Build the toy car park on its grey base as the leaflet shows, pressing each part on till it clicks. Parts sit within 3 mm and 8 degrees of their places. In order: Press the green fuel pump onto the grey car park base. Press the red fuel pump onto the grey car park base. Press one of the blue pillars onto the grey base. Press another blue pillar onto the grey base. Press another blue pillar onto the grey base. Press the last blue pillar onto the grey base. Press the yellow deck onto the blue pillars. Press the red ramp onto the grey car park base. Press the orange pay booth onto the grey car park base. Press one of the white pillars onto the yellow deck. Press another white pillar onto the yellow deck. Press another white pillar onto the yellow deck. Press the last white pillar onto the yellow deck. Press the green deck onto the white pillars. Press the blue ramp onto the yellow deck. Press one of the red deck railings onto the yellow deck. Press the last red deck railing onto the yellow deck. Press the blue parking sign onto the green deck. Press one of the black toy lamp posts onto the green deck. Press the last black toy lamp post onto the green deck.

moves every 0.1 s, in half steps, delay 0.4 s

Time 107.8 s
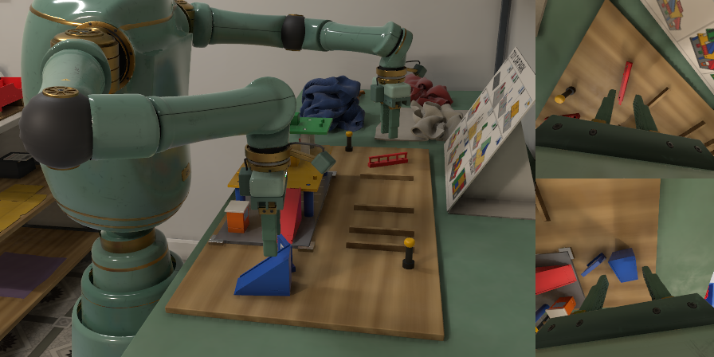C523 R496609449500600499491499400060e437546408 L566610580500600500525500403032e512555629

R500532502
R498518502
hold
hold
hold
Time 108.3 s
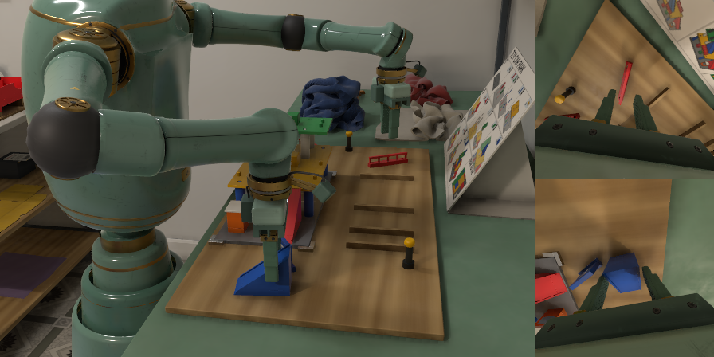C523 R496621449499600500491500400060e438550409 L566610579500600500525500403032e512555629

R500500500500500500460
R500500500500500500460
R500502500500500500460
R500502500500500500490
R498490500500500500490
R498468500498500500490
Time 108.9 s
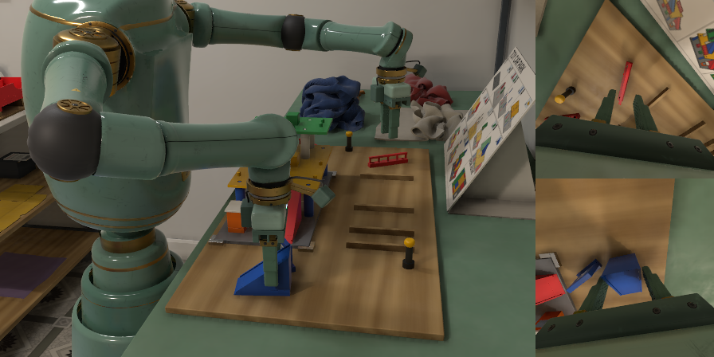C523 R495623449499600500491500400060e438550409 L566610580500600500525500403032e512555629

R499446506498498500500
R499428516500496500500
R500424535500488500500
R500432555500480502500
R502446576500470502500e557480513
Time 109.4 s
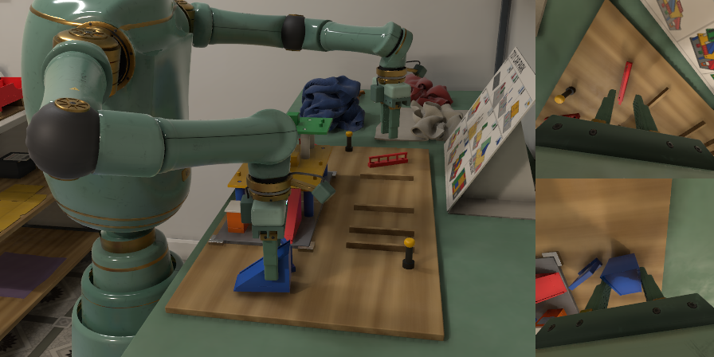C523 R495621449499600500491500400047e438550409 L566610579500600500525500403032e512555629

R501460594502460500500
R499472604502452500500
R498482609500448500500
R499488612500444500500
R499490614502442500500
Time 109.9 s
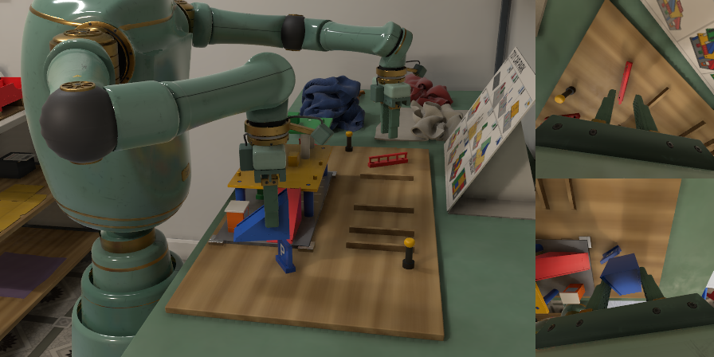C523 R496601460500600499506499400047e445545410 L566610579500600500525500403032e512555629

R499490614502440500500
R499490614502440500500
R497490615502442500500
R497490615502444500500
R497492613502446500500
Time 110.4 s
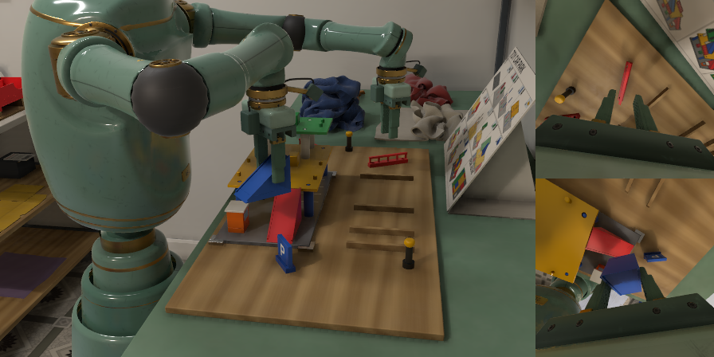C523 R496596489500600499552499415047e469542423 L566610580500600500525500403032e513555629

R497498613502448500500
R497508603502456500500
R496520587502466500500
R497530558502480500500
R498536530502490498500
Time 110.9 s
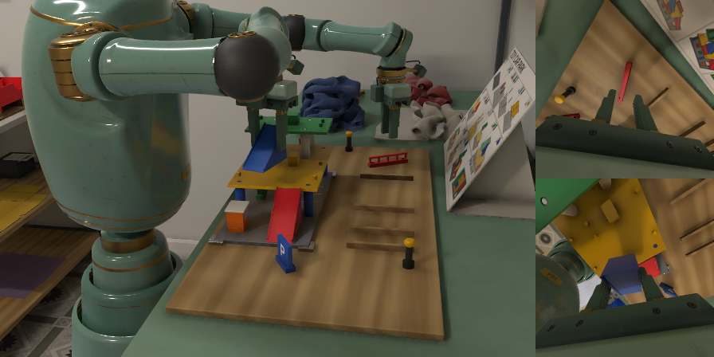C523 R495593519500600498588499453047e491538448 L566610580500600500525500403032e513555629

R500530510
R500516502502500500500
hold
hold
R502502509 L498520502500500500494
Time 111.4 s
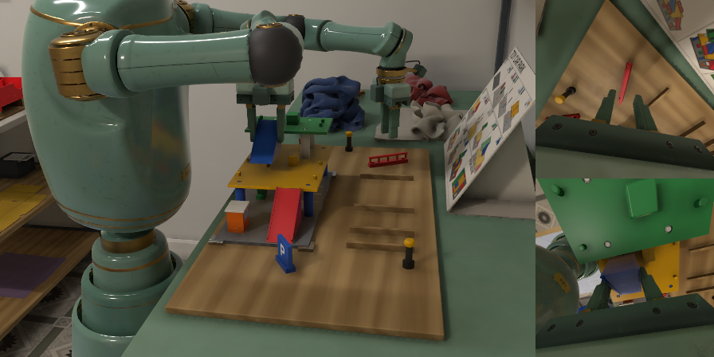C523 R494598538500600498597500478047e498539467 L566610580500600500525500403032e513555629

R503504515 L498542502
R502508513 L498560500
R501510504 L498562500500502500500
R500514500 L498552500
R498518500 L498538500
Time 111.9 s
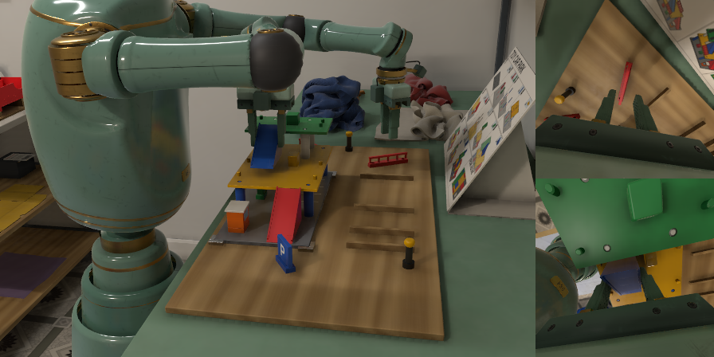C523 R495600539500600499597500478047e498541468 L566611580500600500525500403026e512556629

R498528500 L500522500
R500534500
R500526500
hold
R500514500
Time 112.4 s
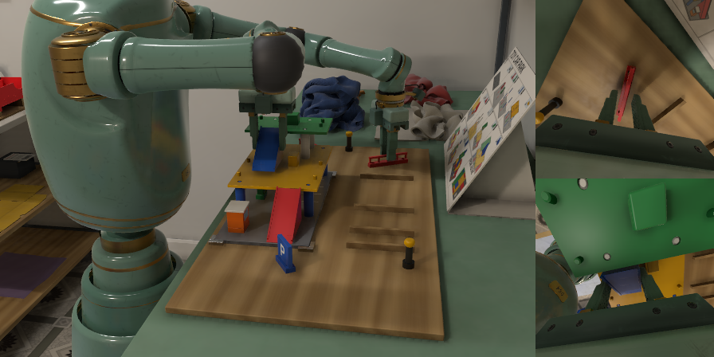C523 R495602541500600499597500478047e499542469 L566625580500600500524500403026e511564628

R500504500
R500502500
hold
hold
hold
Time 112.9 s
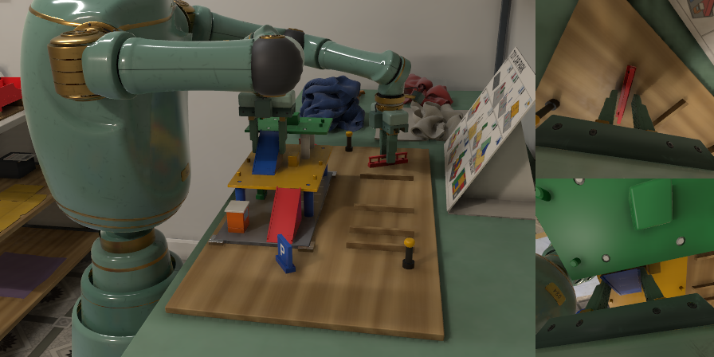C523 R495604540500600499597500478047e499543469 L566626579500600500524500403026e511564627

R500502502500500500513 L498502500500500500474
hold
hold
hold
R498498500 L500498502
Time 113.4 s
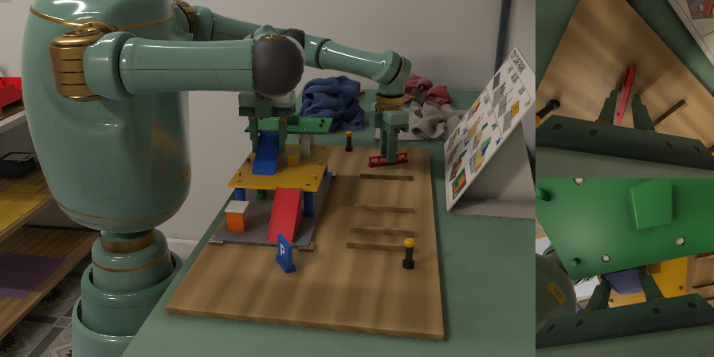C523 R495604540500600499597500478048e499543469 L566626580500600500524500403021e511564627

R498478498 L500478500
R499456494 L500450500
R499442482500496500500 L498420498
R500440465500494500500 L494400497500498500500
R503456442500490500500 L488400488500494502500
R504478421500486500500 L478410476500488502500
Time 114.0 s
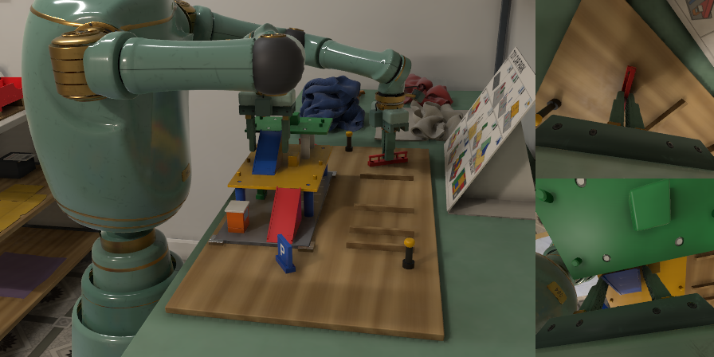C523 R495603541500600499597500478060e499542469 L566625580500600500524500403005e511563628

R506500403500480500500 L462424454500478502500
R506516391498476500500e449504401 L446436439500470502500
R507528385498474500500 L435448425500460502500
R507534385498472502500 L426460417500450502500
R508536383498472502500 L421468410500442502500
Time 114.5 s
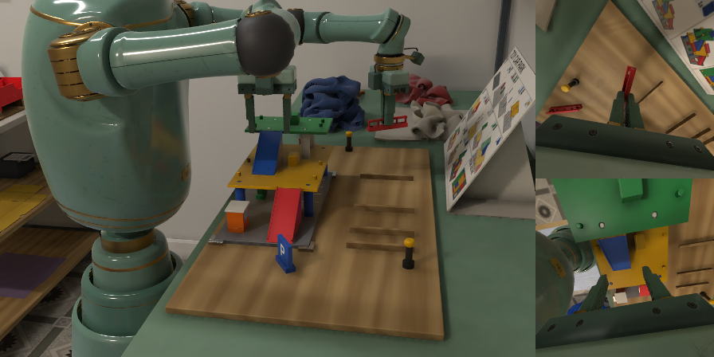C523 R496589529500600500599500485060e494533456 L564600577501600499529499404005e513551630

R508536383498472500500 L420474408500440502500
R507538385500472500500 L418476407500440502500
R507538387500474500500 L419480410500440500500
R507540396498478500500 L423490412500444500500
R507540408498482500500 L428504417500450502500
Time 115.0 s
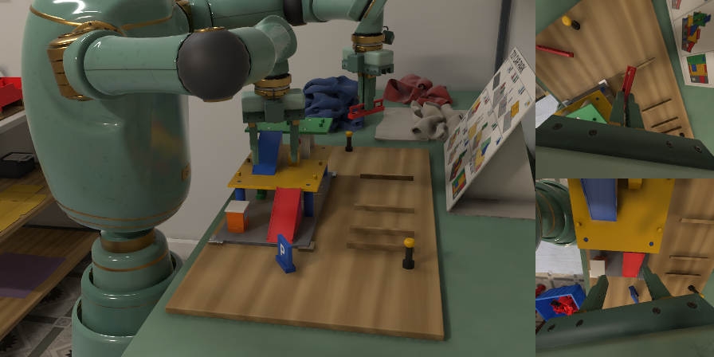C523 R498596499500600500600500509060e477535430 L547587558501600499563499423005e515537624

R504538436498488500500 L438524431498462502500
R503534462 L453544448498474500500
R501522484498498500500 L469568470500486500500
L483582483500492502500
L493574493
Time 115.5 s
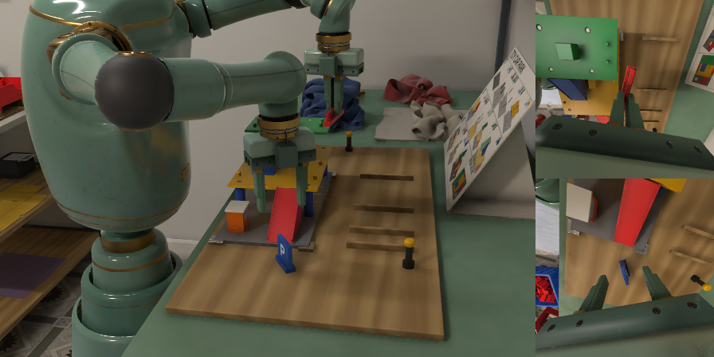C523 R500606471500600500595500531060e456539415 L527583534501600500594499465005e515525606

L498554500
L498530502
hold
R500502500
hold
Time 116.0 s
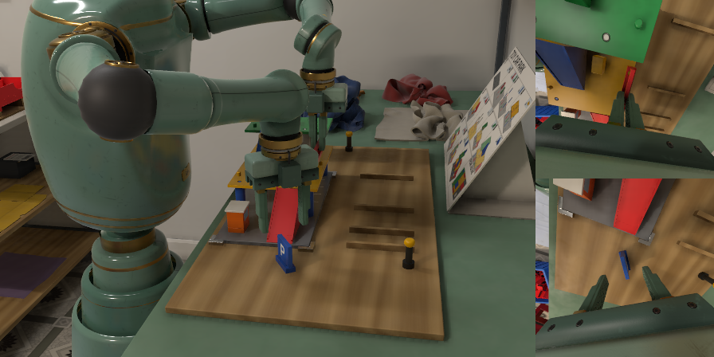C523 R501610465500600500594500534060e453540413 L519598526500600500598500478005e517533598

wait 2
L500506500
L498512500500500498500
L498516500
L498520500
L498528502
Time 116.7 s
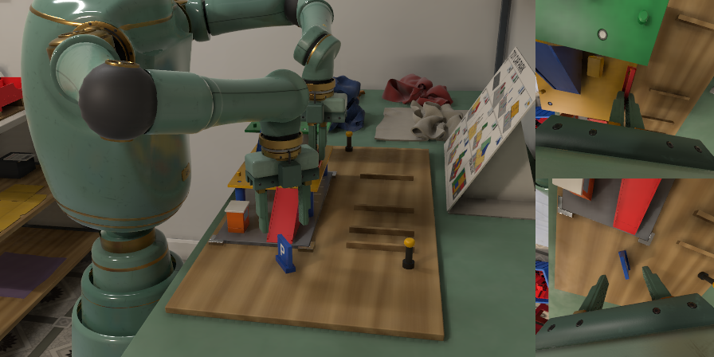C523 R501610465500600499594500534060e453540413 L519603526500600500598500478005e517536598

L498532502
L500528502
hold
L498514500
L498504500
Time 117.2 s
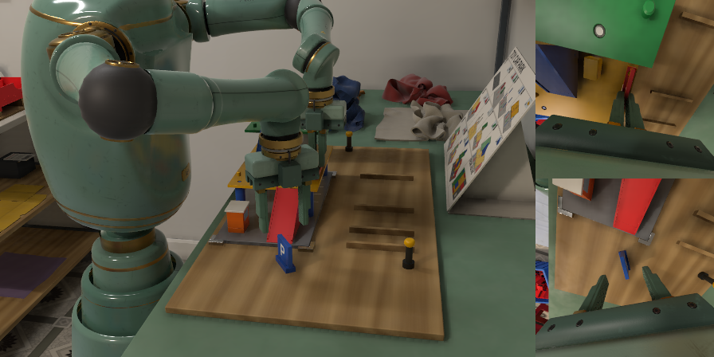C523 R501610465500600499594500534060e453540413 L519607526501600500598499478005e517538598

L498502500
hold
hold
hold
L498502500500500500521
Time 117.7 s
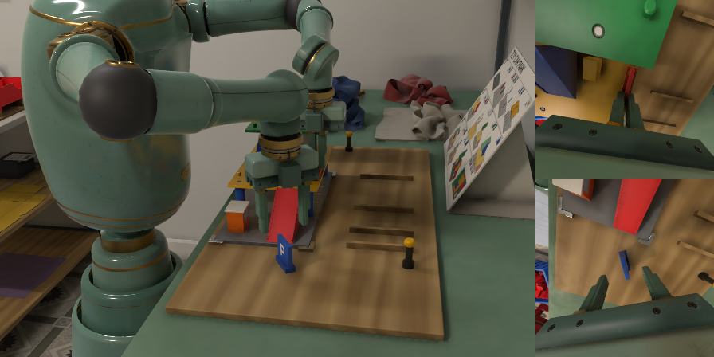C523 R501611465500600499594500534060e453540413 L519607526501600500598499478005e517538598

hold
hold
hold
L500498502
L500480502
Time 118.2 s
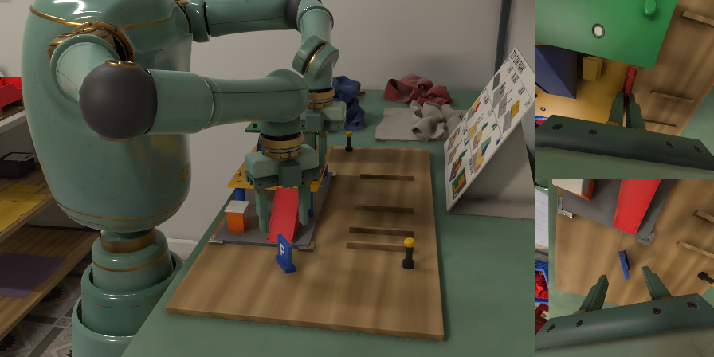C523 R501610465500600499594500534060e453540413 L519607526501600500598499478022e517538598

L500456502
L500434508500498500500
L500422520500496500500
L501428539500490500500
L502442557500486500500
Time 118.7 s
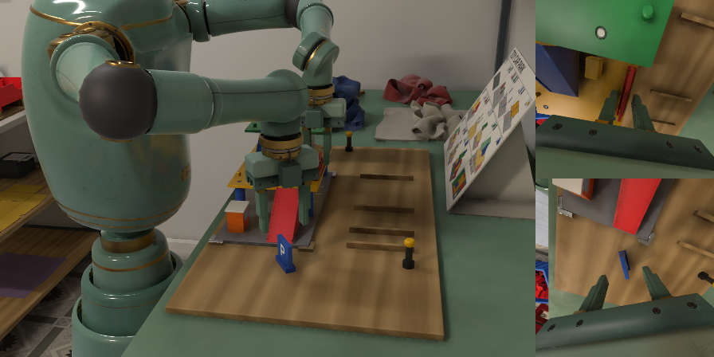C523 R501610465500600499594500534060e453540413 L519604526501600500598499478026e517537598

L502462578500480502500
L502476596502472502500
L502488608502466502500
L501496612500464500500
L501502614500464500500
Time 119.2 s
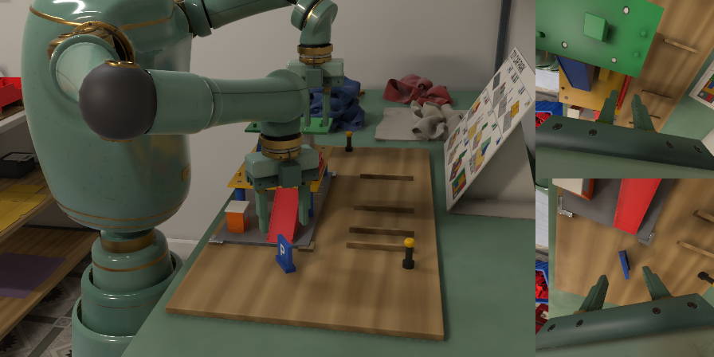C523 R501610465500600499594500534060e453540413 L519587534501600499599498484026e515524607

L501504614502462502500
L501504614502460502500
L501506614502462502500
L501510612502464502500
L502516610502466500500
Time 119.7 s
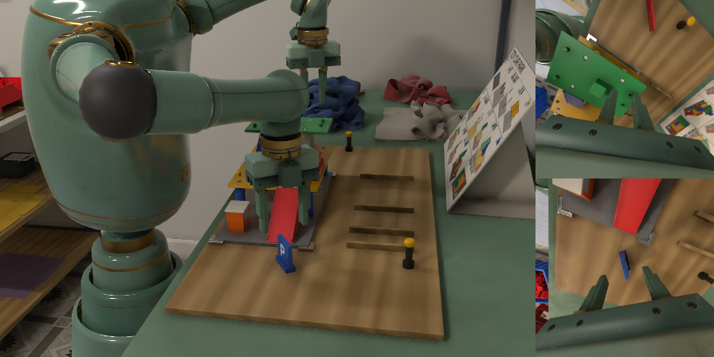C523 R501610465500600499594500534060e453540413 L520584564501600499599499517026e508520634

L502528598502470500500
L501540584502476500500
L500552565502484500500
L501564547502490500500
L501574529502494500500
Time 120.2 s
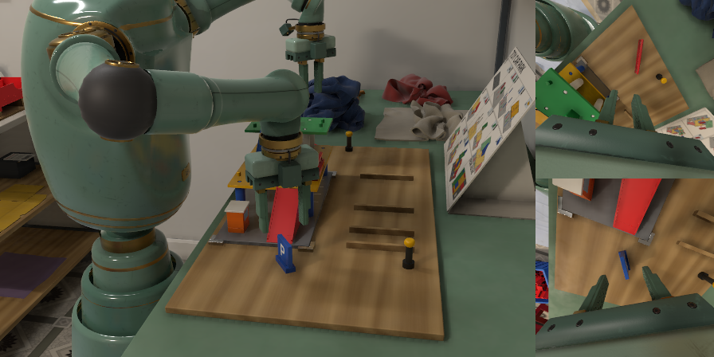C523 R501610465500600499594500534060e453540413 L521586594501600499588500548026e493524659

L499578514500496500500
L499566504e504518501
L498548502
L498524500
L498508500
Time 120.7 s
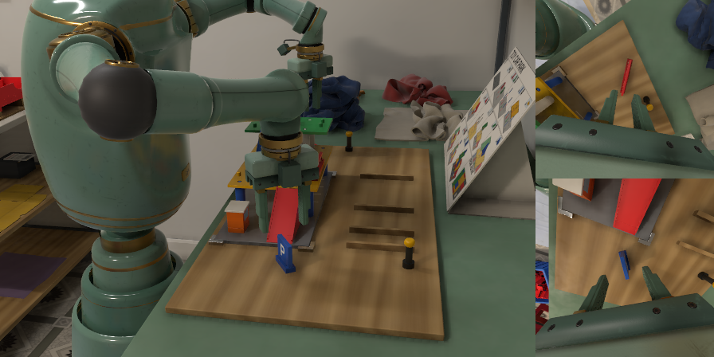C523 R501610465500600499594500534060e453540413 L522602607500600499582500558026e484534668

hold
hold
L502522500
L502544500
L500558502
L500562502
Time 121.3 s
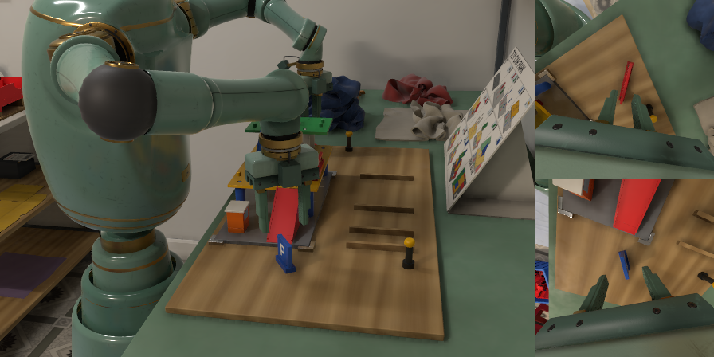C523 R501610465500600499594500534060e453541413 L521610607501600499581500558026e485537668

L500552500500500498500
L498538500
L498520500
hold
L500502500
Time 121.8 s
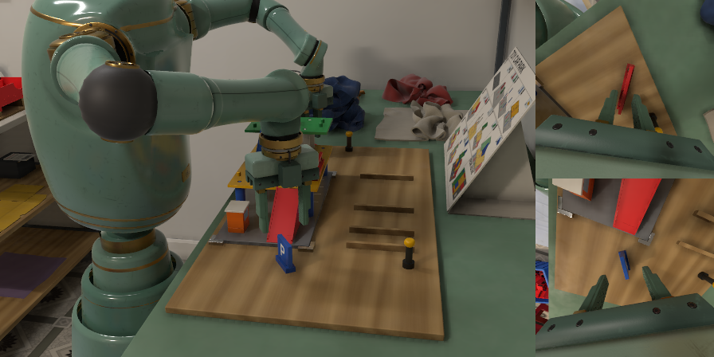C523 R501610465500600499594500534060e453541413 L522621607500600499581500558026e487542667

hold
L500502500500500500474
hold
hold
hold
L498498502
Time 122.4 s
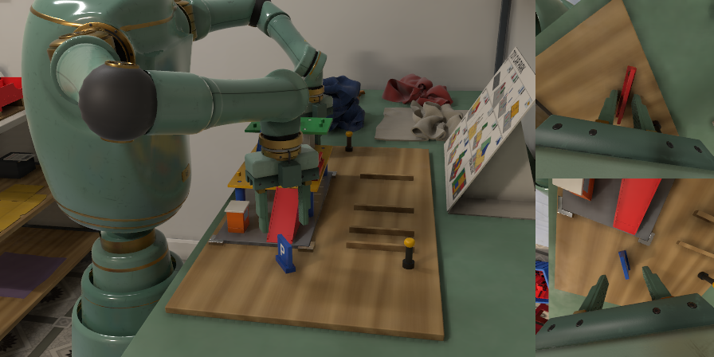C523 R501610465500600499594500534060e453541413 L522626607501600499581500558026e488544666

L498478500
L500452500
L500420500
L498400500
L498392498
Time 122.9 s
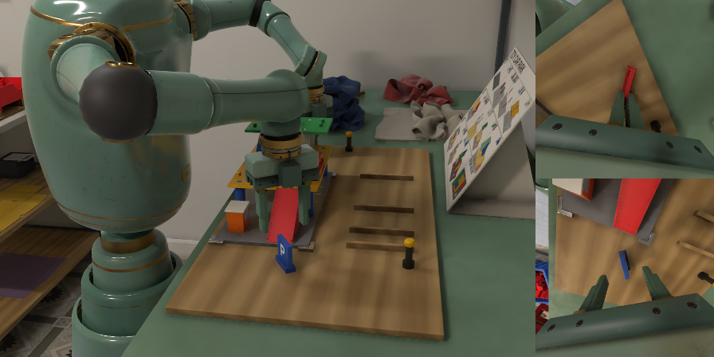C523 R501610465500600499594500534060e453541413 L522625607501600499581500558005e488544666

L497396495e492454500
L495408483502504502500e504454491
L489424470502508502500e512456482
L485438448500514502500
L478452431500520500500
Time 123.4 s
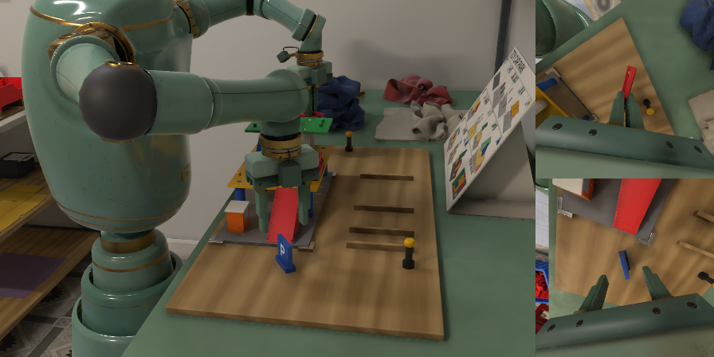C523 R501610465500600499594500534060e453541413 L522601607502600499581499558005e484536669

L467464413500528500500
L458478401500532500500
L451488393498536502500
L449494393498540502500
L443494394498540502500
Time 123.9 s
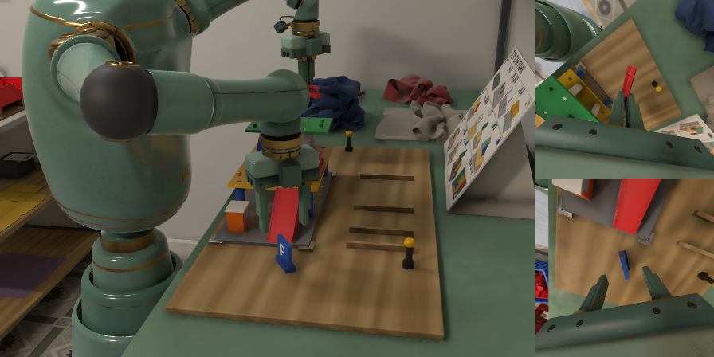C523 R501610465500600499594500534060e453540413 L518583594501600500588499548005e488524663

L438496395498540500500
L434498398498538500500
L431500400498538500500
L430510404498534502500
L433522410498530502500
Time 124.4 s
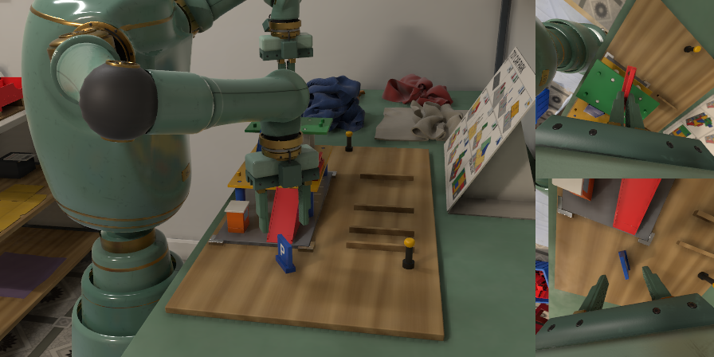C523 R501610465500600499594500534060e453540413 L504580566501600500599499515005e503515641

L443542426498522502500
L455558445498516500500
L470576466498510500500
L483582483
L493572493498502502500
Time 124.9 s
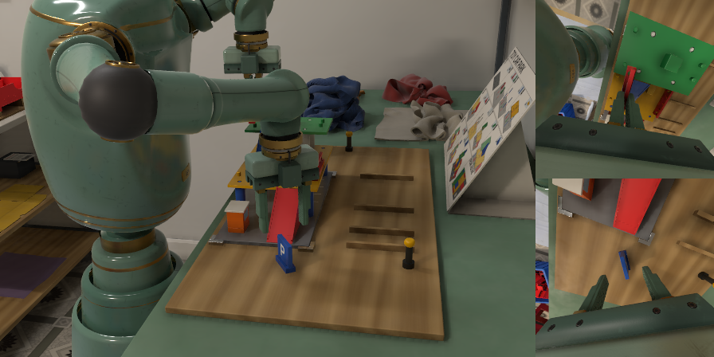C523 R501610465500600499594500534060e453540413 L487582541501600500599500484005e511511610

L498556498
L500532500498500500500
hold
hold
hold
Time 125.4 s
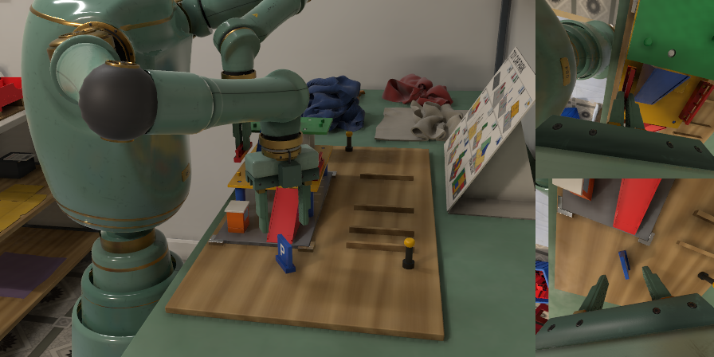C523 R501610465500600499594500534060e453540413 L481601535500600500597500478005e514522595

R498522500500500500468 L498506502
R498542500 L497512504
R498556500 L498516502
R500560502 L498520502
R500552502 L498528500
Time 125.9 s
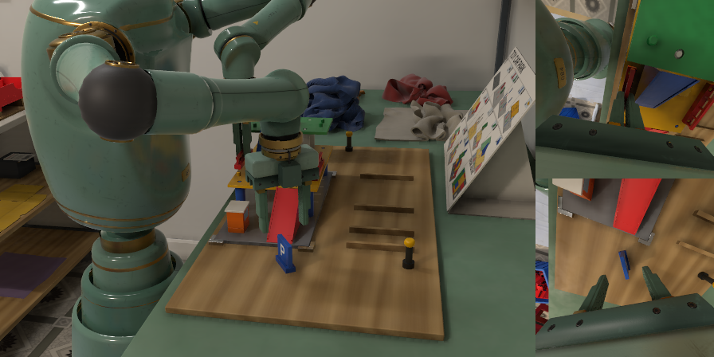C523 R501611465500600499594500534058e453540413 L481603535500600499598500478005e515525595

R500538500 L500532500
R500520500 L500526500
L500524502
L500512502
L500502502
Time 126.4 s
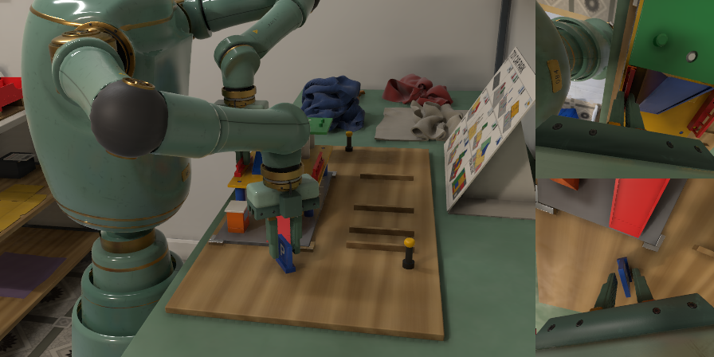C523 R501624465500600499594500534028e455546414 L481607535500600499598499478005e515528594

R500500500 L500500502
hold
hold
hold
R500502502500500500472 L500500502500500500511
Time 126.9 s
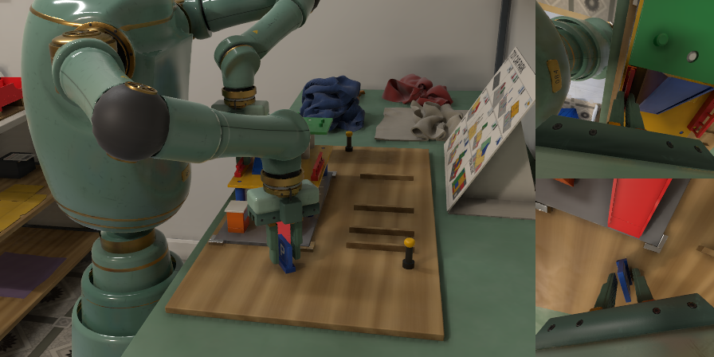C523 R501626465500600499594500534028e456547414 L481607535500600499598500478005e515529594

hold
hold
R498502500
R498498500 L498498500
R500480500 L498478500e497486504
R501458506 L500456500e494470509
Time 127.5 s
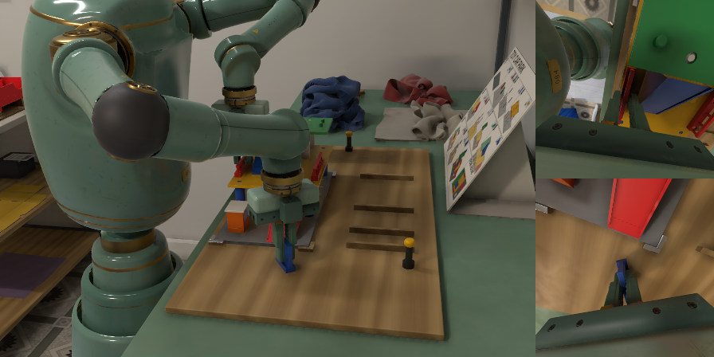C523 R501626465500600499594500534007e456547414 L481607535500600499598500478016e515528595

R504438523500504500500 L507432507e491452525
R510428543500506500500 L515420519e490446543
R518430566500510500500 L530428534
R523438586500514500500 L544444549498500502500
R524448598500516500500 L557462564496502501500
R526456602500518500500 L565478575496502501500
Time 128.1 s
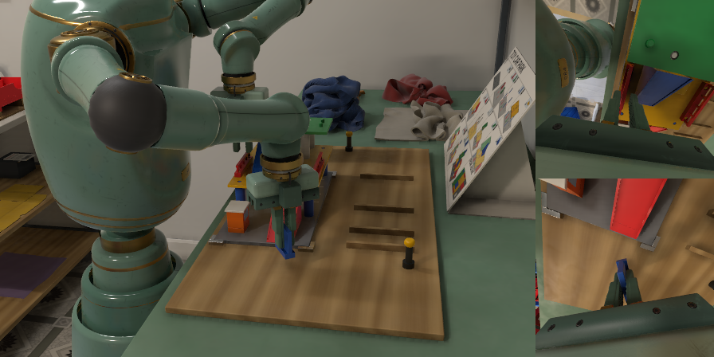C523 R501618467500600500595500533007e456544414 L481598535500600499598499478016e514522597

R527460605500520500500 L572492581496500501500
R527462605502520500500 L574500583495500503500
R527464605502520500500 L576504585493502503500
R527464605500522500500 L576504585494502501500
R527462605500522498500 L576504585494500501500
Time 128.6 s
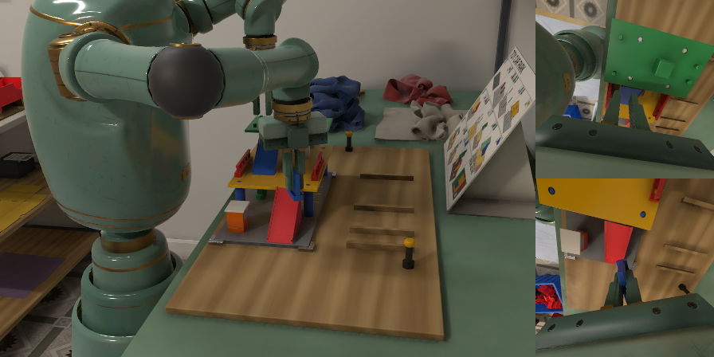C523 R507601490500600499598500520007e474537427 L494584549500600496597499477016e511517621

R525462604502520498500 L578504586494500501500
R526464602502520498500 L578504586494500501500
R528466603500520498500 L578504586496502499500
R528470603500518500500 L578508586496502499500
R526476600500516500500 L576514583494500501500
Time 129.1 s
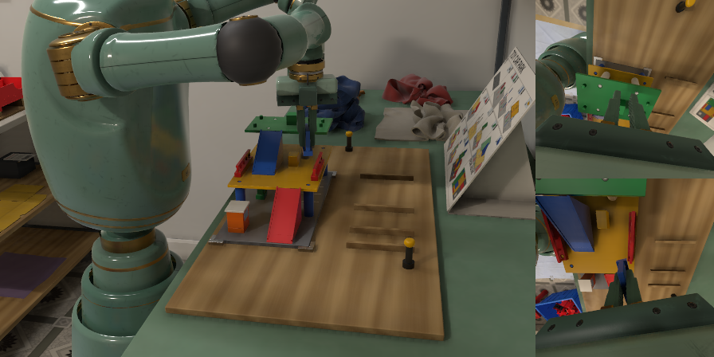C523 R514591518500600499600500500007e491533450 L514584571497599489597500476016e502527649

R523492584500514498500 L567524576
R518508564503510496500 L559536566498500500500
R511524537 L547550552
R506530513 L536562537498500498500
R502522502 L520576522
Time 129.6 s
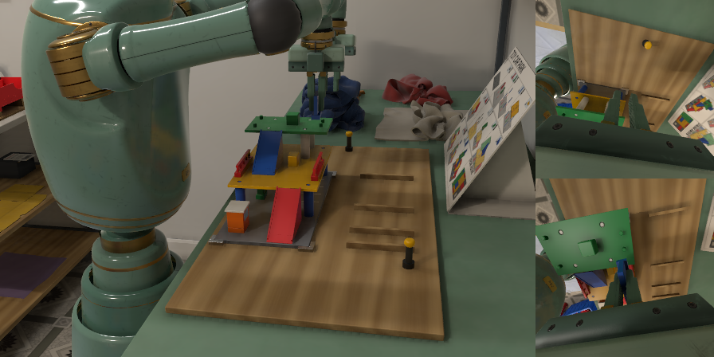C523 R521582545499600498598501483007e499528478 L534585594495598483597500475016e493535661

R500510498500500500500 L508582510
L503572505
L500554500
L498528500
L498510500500500500500
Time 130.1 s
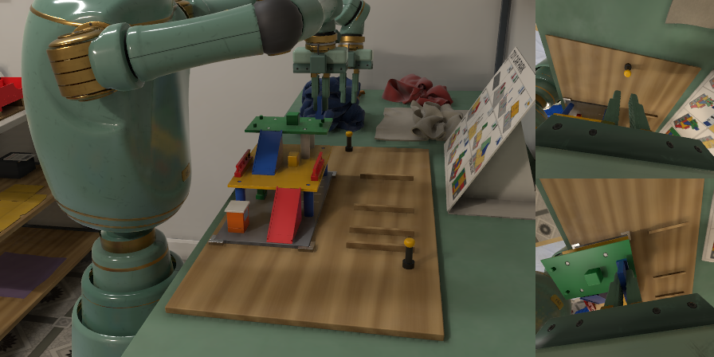C523 R524586555500600500598500478007e499531487 L546598607495598481597500475016e491542663

hold
hold
hold
hold
hold
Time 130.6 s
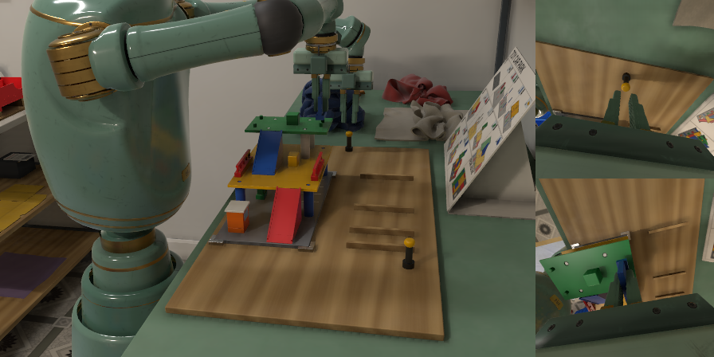C523 R524586555500600499598500478007e499531487 L546610607496598481597499475016e492547663

hold
R500508498 L500502500500500500524
R500512498500502500500 L500506500
R500516500 L500524498
R500520500 L500546498
R500522500 L500562500
R498522500 L498570500
R498514500 L498560500e503520493
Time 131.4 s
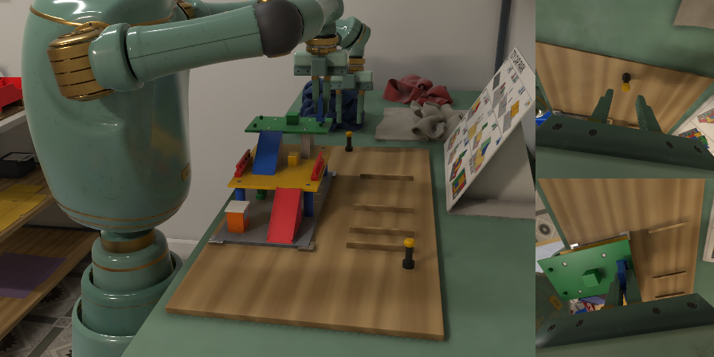C523 R524587554500600499597500478007e499532487 L546610607495598481597500475040e492547662

R498516500 L500544500e503510494
L502524502
hold
hold
hold
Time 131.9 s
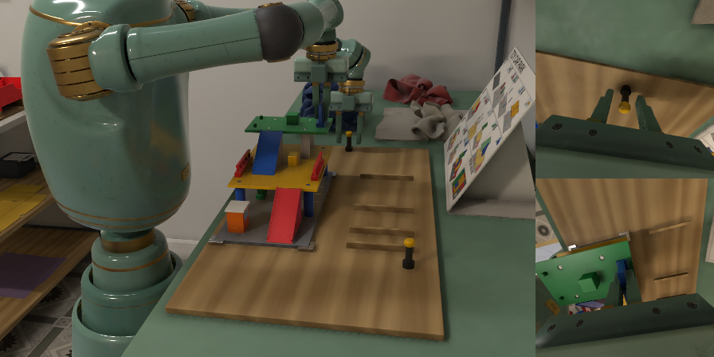C523 R524590555500600500597500477007e500534487 L546624607495598481597500475040e493553661

hold
R498510500
R498504500
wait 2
R498502500
hold
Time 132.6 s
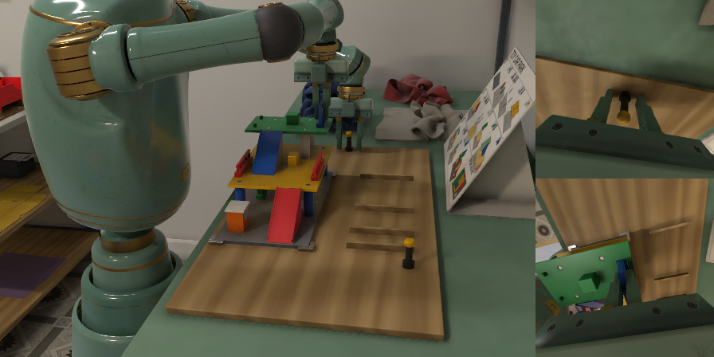C523 R524591555500600499597500477007e500534487 L546628607495598481597500475040e493554660

hold
hold
R498502500500500500533 L498502500500500500460
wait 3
R500500500 L500500500
R500482498 L498482498
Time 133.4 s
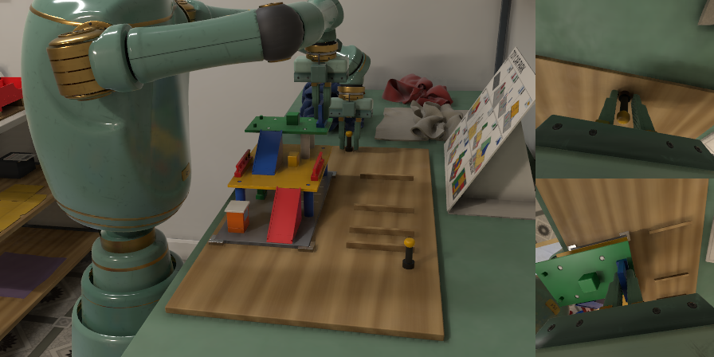C523 R524591555500600499597500477009e500534487 L546628607495598481597500475025e493554660

R501462496 L497460495500502498500
R503446486500502500500 L480438488500506500500
R506442471500504500500 L462426475500512502500
R513456450500506500500 L444422461500518502500
R519478430500510500500 L430426452500524500500
R525502411500514500500 L418432446500530500500
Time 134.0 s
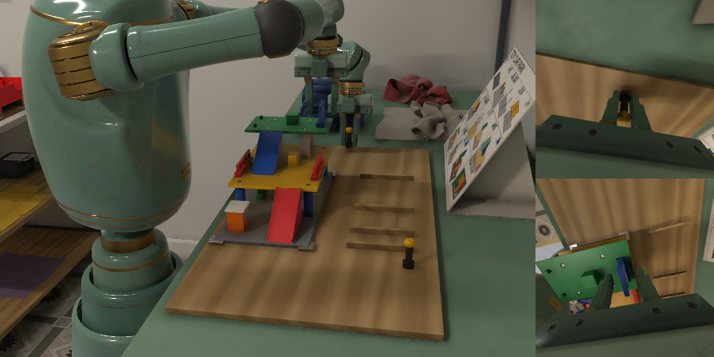C523 R525587554500600499597500477040e499531487 L546623607496598481597499474019e493552661

R529520400500516500500 L415438443500534502500
R530532392500518500500 L411440441501538504500
R531538390498520500500 L412442439501540504500
R530542392498520500500 L411444441500540502500e526464472
R530542392500520500500 L409444440500538502500e528458469
